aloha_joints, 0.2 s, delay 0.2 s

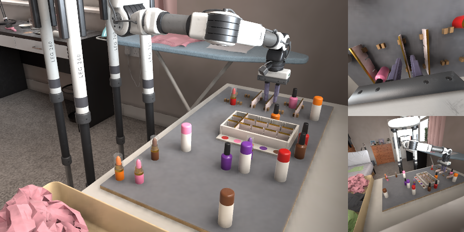R joints -8 93 -105 95 92 -74 -7, 557 431 46, 0 1 -100, -95 -32 0, 24. Torso joints 635. Base. Camera 1224 -638 540, -69 59 -43, 65 76 0
[-0.131, 1.617, -1.831, 1.650, 1.599, -1.299, -0.126, 0.22, 0.635, 0.000, 0.000, 0.000]

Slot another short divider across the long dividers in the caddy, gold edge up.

[-0.134, 1.611, -1.837, 1.646, 1.593, -1.295, -0.126, 0.00, 0.635, 0.000, 0.000, 0.000]
